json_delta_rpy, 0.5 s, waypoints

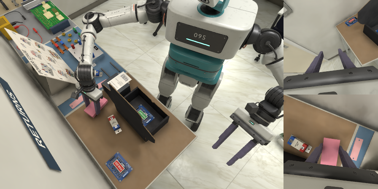R 516 -379 41, 21 -3 -98, -15 -99 0, 62. L 506 240 212, 68 -25 -68, -56 -78 -28, 61. Base. Camera 746 60 888, -43 -25 -87, -45 89 -4

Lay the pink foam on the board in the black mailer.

{"right": {"position": {"x": -67.1, "y": -27.2, "z": 103.9}, "rotation": {"roll": 0.1, "pitch": 0.2, "yaw": 14.9}, "grip": 0.46}, "left": {"position": {"x": -0.4, "y": 0.2, "z": 0.2}}, "base": {"forward": 0.6, "left": 0.0, "turn_left": 0.0}}
